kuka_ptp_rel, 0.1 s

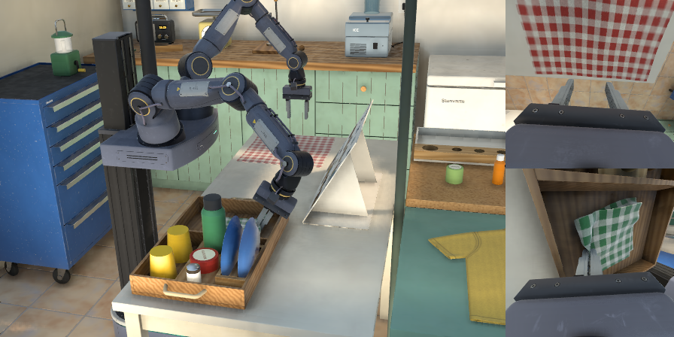R joints 9 78 -57 44 23 87 54, 492 -458 36, -49 0 -87, -87 0 49, 2. L joints 41 34 21 105 -46 44 -81, 420 376 92, 0 0 -100, -100 3 0, 60. Torso joints 591. Base. Camera 929 -1923 844, -27 88 -38, 96 28 -4

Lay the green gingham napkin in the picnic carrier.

R: GRIP(0.0)
